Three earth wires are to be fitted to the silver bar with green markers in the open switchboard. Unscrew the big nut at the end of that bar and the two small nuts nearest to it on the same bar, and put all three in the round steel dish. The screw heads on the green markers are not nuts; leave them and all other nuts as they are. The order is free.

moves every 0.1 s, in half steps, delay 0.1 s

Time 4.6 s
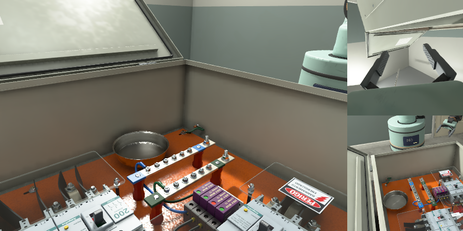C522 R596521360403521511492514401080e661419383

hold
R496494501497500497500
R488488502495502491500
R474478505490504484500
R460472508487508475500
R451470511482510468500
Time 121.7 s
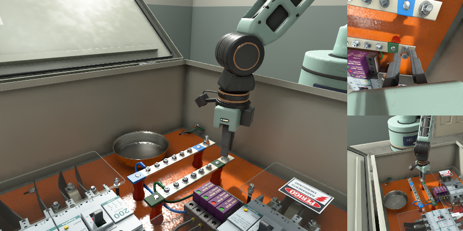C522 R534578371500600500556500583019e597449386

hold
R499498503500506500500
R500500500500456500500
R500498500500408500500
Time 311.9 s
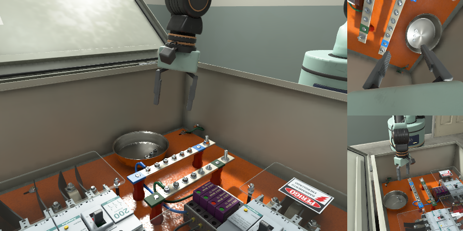C522 R504548385483598491403485517080e578431429

R535398466476500545500
R528406471476500545500
R521414476478500540500
R515426482481500535500
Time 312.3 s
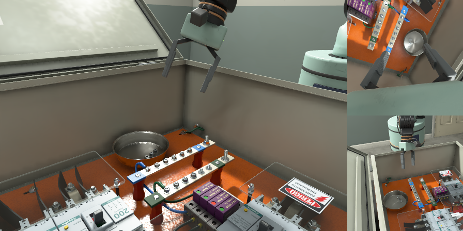C522 R508533380460589479409464520080e592415430

R509442488486500526500
R504456494490500519500
hold
R499486498
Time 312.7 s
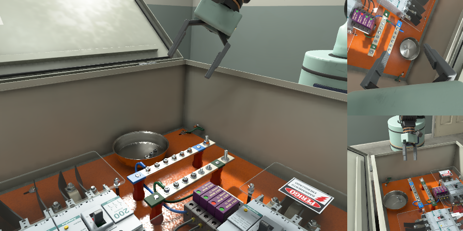C522 R509525378450582473414455523080e598410429

hold
hold
R500498500
hold
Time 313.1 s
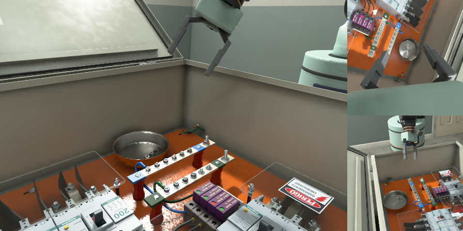C522 R509524378450582473414455523080e599409429

hold
hold
hold
hold
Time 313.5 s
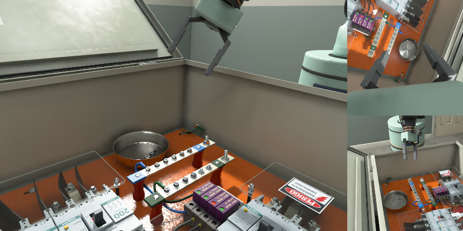C522 R509524378450582473414455523080e599409429

hold
hold
hold
hold
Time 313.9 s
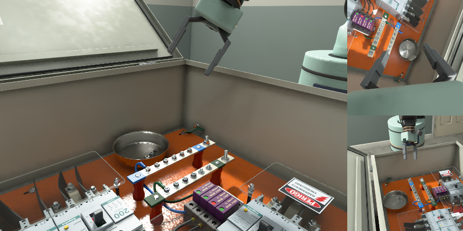C522 R509524378450582473414455523080e599409429

done
